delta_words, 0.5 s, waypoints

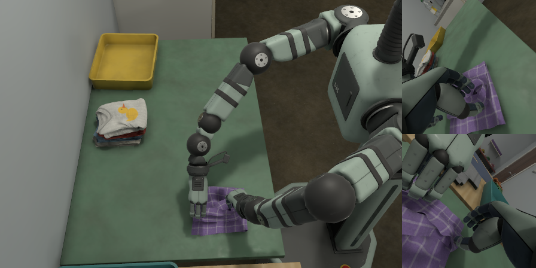R -6 1083 568, -1 99 -13, -3 -13 -99, 30, tips 12 18 104, 18 61 105, 3 60 105, -11 61 103. L 110 1084 564, -1 100 0, 39 0 -92, 29, tips 13 -18 104, 17 -60 105, 3 -60 105, -11 -60 102. Base. Camera 1920, -1 79 62, 100 1 0

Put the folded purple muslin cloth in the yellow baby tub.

R left 6 up 5 away 31 tipaway 3 ccw 5t500500500i500500500m500500500r500500500 L right 7 up 6 away 23 ccw 32 open 1t500500500i500499500m500500500r499501500 B500500500
